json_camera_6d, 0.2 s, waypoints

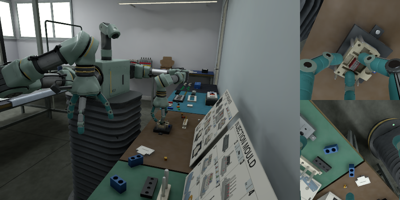R -209 66 655, -3 96 26, -6 -26 96, 142, tips 0 -82 147, 71 41 147, -71 41 147. L 60 122 1173, -4 96 27, 68 -17 71, 30, tips 0 24 147, 19 -11 146, -20 -12 147. Base. Camera 485, 4 -96 -26
{"right": {"position": [-0.209, 0.066, 0.655], "rotation": [-0.998, -0.016, -0.065, -0.059, -0.263, 0.963], "gripper": 0.142, "thumb": [0.000, -0.082, 0.147], "index": [0.071, 0.041, 0.147], "middle": [-0.071, 0.041, 0.147]}, "left": {"position": [0.060, 0.122, 1.173], "rotation": [-0.732, -0.209, 0.649, 0.681, -0.172, 0.712], "gripper": 0.030, "thumb": [0.000, 0.024, 0.147], "index": [0.019, -0.011, 0.146], "middle": [-0.020, -0.012, 0.147]}, "base": [0.000, 0.000, 0.000]}

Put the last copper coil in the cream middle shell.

{"right": {"position": [-0.209, 0.066, 0.655], "rotation": [-0.998, -0.016, -0.065, -0.059, -0.264, 0.963], "gripper": 0.142, "thumb": [0.000, -0.082, 0.147], "index": [0.071, 0.041, 0.147], "middle": [-0.071, 0.041, 0.147]}, "left": {"position": [0.061, 0.112, 1.172], "rotation": [-0.728, -0.211, 0.652, 0.684, -0.172, 0.709], "gripper": 0.031, "thumb": [0.000, 0.024, 0.147], "index": [0.020, -0.011, 0.146], "middle": [-0.020, -0.012, 0.147]}, "base": [0.000, 0.000, 0.000]}
